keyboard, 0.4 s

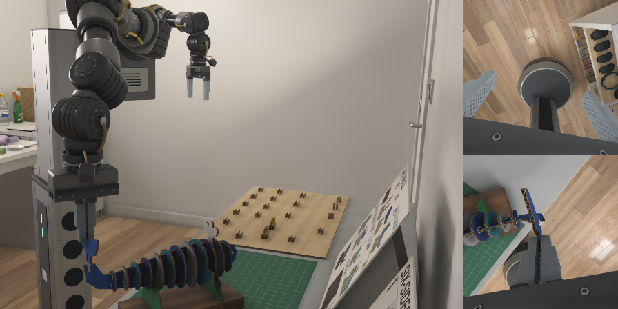R -252 328 864, 0 100 0, -84 0 -54, 3. L -131 183 2066, 0 100 0, 59 0 -81, 110. Base. Camera 515, 1 20 98, 100 -3 0

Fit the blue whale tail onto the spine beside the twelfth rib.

R> f23 x3
